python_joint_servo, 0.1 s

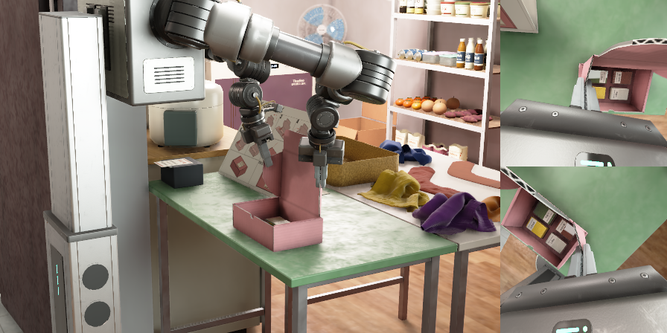R joints 70 28 -95 104 -59 -26 -73, 491 -105 179, 19 28 -94, 76 -64 -4, 2. L joints 74 25 -103 111 -71 -38 -16, 479 146 180, 31 -5 -95, -16 -99 0, 2. Torso joints 889. Base. Camera -597 -1702 707, 47 85 -24, 88 -48 0
right.servo_j([1.225, 0.494, -1.666, 1.821, -1.032, -0.450, -1.269])
right.gripper.move(0.002)
left.servo_j([1.294, 0.434, -1.791, 1.940, -1.243, -0.666, -0.287])
left.gripper.move(0.002)
torso.move(0.889)
base.move(0.000, 0.000, 0.000)

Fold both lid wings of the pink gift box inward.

right.servo_j([1.217, 0.457, -1.662, 1.849, -1.092, -0.535, -1.036])
right.gripper.move(0.000)
left.servo_j([1.368, 0.252, -1.904, 1.866, -1.353, -0.606, 0.276])
left.gripper.move(0.000)
